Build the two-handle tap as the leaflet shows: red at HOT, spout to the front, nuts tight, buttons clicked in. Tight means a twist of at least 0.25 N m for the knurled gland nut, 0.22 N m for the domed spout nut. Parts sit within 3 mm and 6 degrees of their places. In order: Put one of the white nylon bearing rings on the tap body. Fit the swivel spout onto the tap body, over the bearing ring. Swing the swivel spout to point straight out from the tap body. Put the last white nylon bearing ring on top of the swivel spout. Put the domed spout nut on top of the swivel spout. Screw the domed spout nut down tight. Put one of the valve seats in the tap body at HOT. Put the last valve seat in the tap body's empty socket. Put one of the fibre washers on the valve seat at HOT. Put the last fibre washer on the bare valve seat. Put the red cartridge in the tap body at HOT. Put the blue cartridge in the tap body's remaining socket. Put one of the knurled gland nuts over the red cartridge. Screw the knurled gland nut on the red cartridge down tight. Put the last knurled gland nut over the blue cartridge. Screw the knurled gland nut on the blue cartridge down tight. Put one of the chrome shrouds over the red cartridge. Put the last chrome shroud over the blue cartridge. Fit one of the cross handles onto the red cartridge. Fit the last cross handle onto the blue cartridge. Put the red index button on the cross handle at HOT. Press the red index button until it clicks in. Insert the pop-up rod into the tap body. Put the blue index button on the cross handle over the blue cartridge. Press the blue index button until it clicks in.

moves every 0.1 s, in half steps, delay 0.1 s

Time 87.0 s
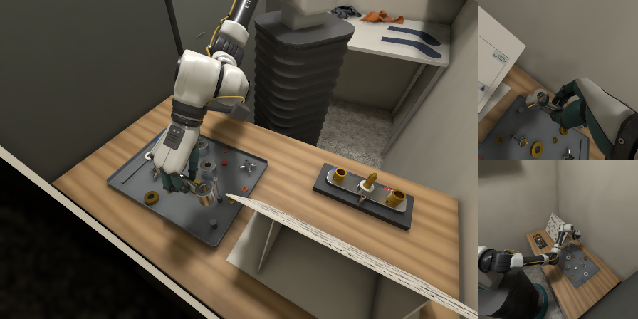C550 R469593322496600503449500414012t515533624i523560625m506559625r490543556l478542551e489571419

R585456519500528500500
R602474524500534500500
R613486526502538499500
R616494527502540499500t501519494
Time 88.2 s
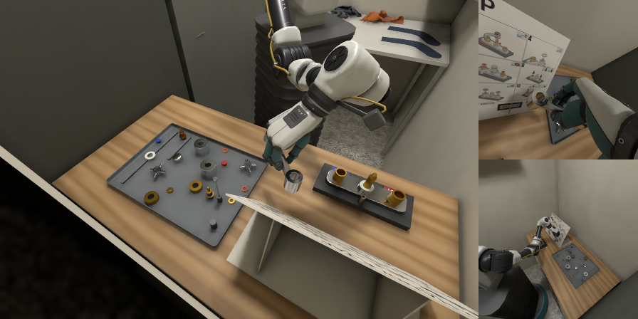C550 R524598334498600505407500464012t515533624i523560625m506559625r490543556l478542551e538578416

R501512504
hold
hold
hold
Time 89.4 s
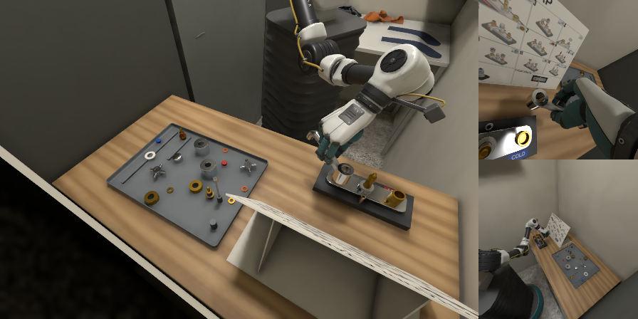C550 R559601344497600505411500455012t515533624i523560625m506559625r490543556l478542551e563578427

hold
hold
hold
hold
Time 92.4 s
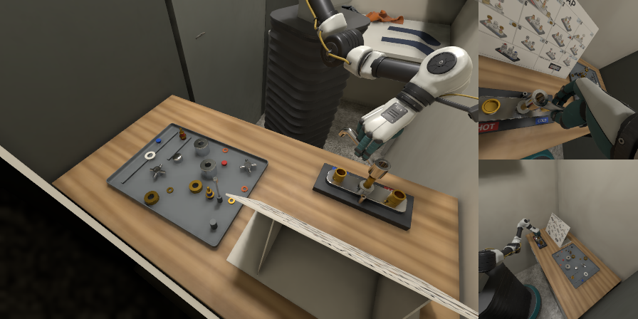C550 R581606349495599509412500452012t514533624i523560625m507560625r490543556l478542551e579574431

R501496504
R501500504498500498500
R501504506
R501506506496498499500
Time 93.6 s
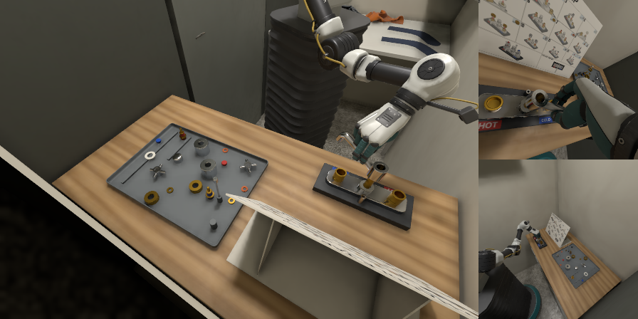C550 R581610349497600505413500450012t514533624i523560625m507560625r490543556l478542551e578578434

R500500502
R500498502
hold
Rt503519493
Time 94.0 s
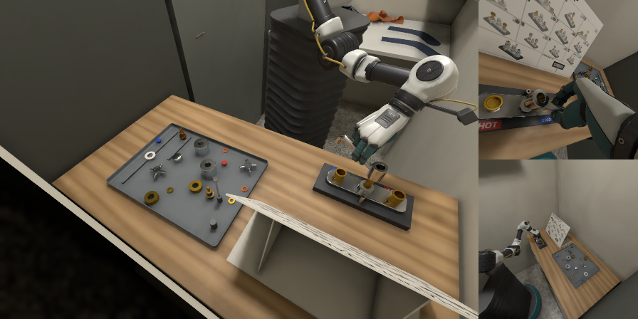C550 R581611349497600505413500450012t514533624i523560625m507560625r490543556l478542551e578578434

hold
hold
R501486504
R501480504
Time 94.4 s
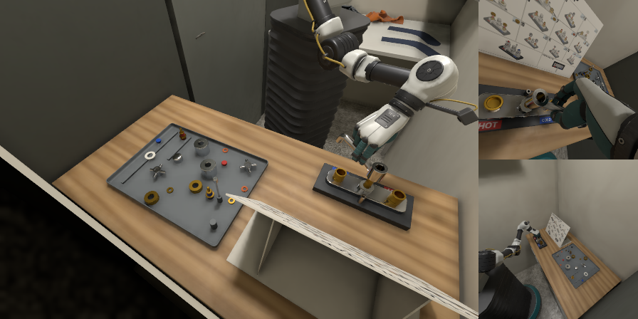C550 R581611349497600505413500450012t515533624i523560625m507560625r490543556l478542551e578578434

R501480504
hold
hold
hold
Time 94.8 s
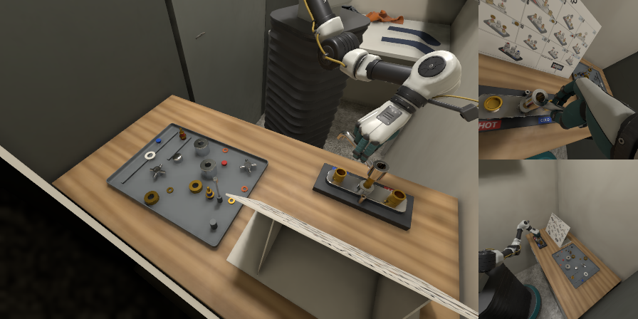C550 R581609350497600505413500450012t515533624i523560625m507560625r490543556l478542551e578578434

hold
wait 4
R502496502500502500500
R507498503500504502500
R509500502500504502500
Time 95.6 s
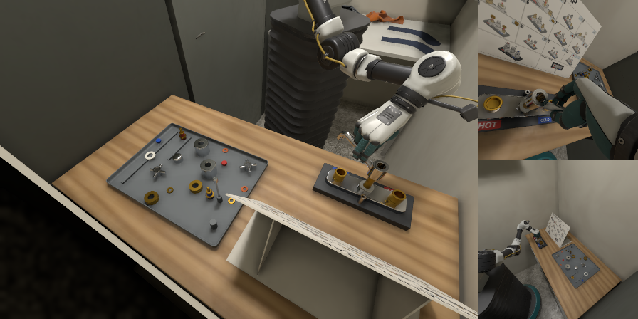C550 R581609349497600505413500451012t515533624i523560625m507560625r490543556l478542551e578577434

R507502505
R501502504
R499504504
hold
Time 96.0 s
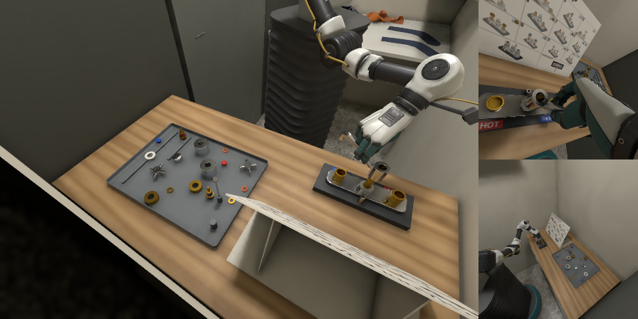C550 R582611350496600506412499452012t515533624i523560625m507560625r490543556l478542551e579577434

R500498502
hold
hold
hold
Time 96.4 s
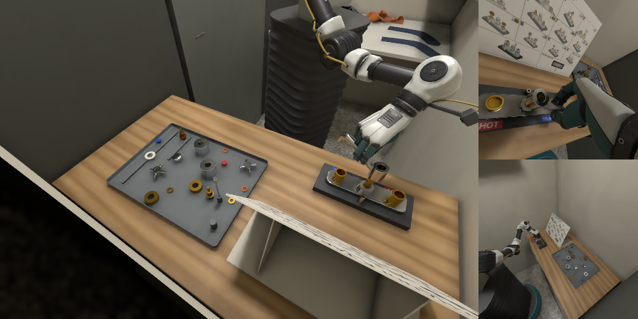C550 R582611349496600506412499452012t515533624i523560625m507560625r490543556l478542551e579577434

hold
R501488504
R501480504
R501482504
hold
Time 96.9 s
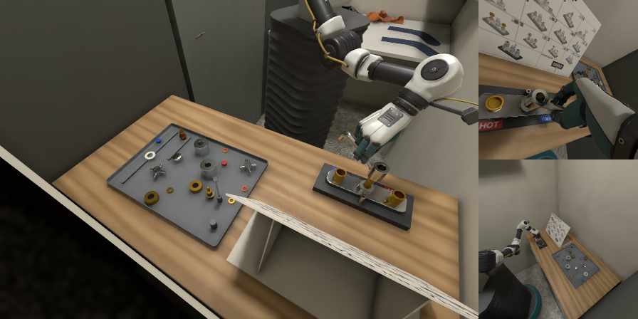C550 R582609349496600506412499452012t515533624i523560625m507560625r490543556l478542551e579577434

hold
Rt503518494m499490495
hold
hold
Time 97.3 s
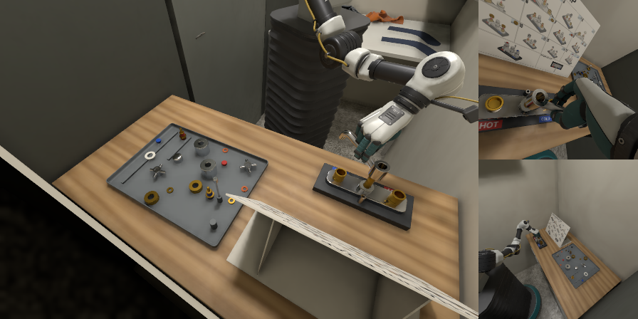C550 R582609350496600506412499452012t515533624i523560625m507559625r490543556l478542551e579577434

hold
hold
hold
R498494502
R496496501498498500500
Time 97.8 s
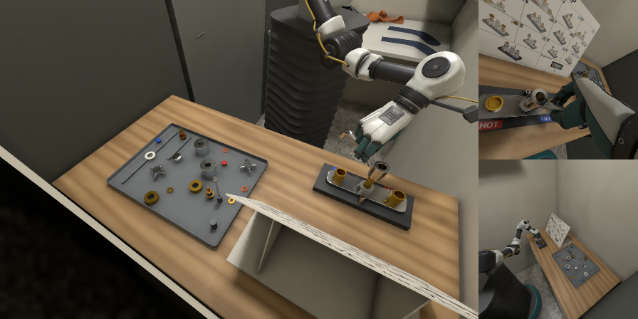C550 R582609350496600506412499452012t516533624i523560625m507559625r490543556l478542551e579577434

R494498499496498501500
R494502501
R498502502
R500502502
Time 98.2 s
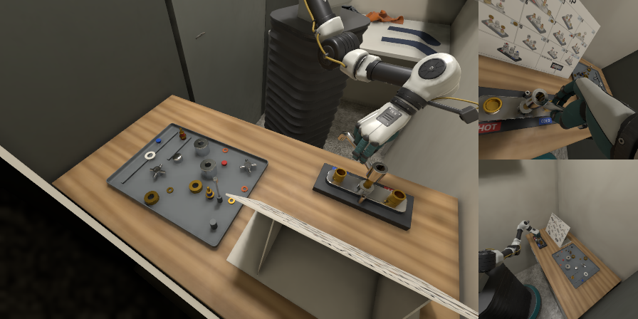C550 R581610349496600504413498452012t516533624i523560625m507559625r490543556l478542551e578578434

R502500502
hold
R501496504
hold
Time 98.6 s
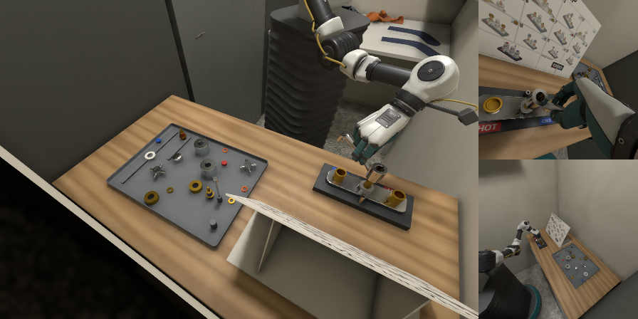C550 R581611349496600504413498451012t515533624i523560625m507559625r490543556l478542551e578578434

hold
hold
hold
R500500502
R500504502
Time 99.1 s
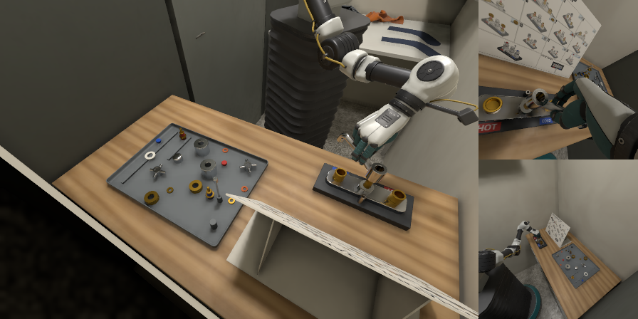C550 R581611349496600504413498451012t515533624i523560625m507559625r490543556l478542551e578578434

R501508504
R503508504
R500508502
R500506502t501519494
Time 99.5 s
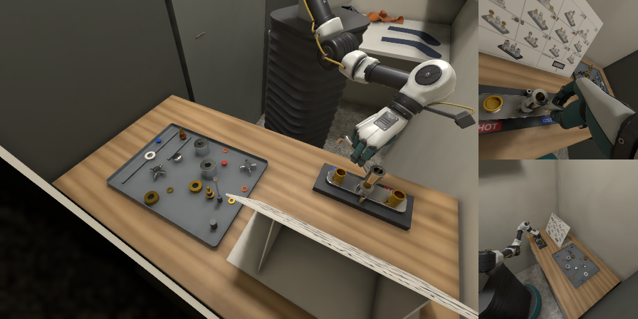C550 R581613349496600504413498451012t515533624i523560625m507559625r490543556l478542551e578578435

R501506504
R501506504
R501508504
R500508502
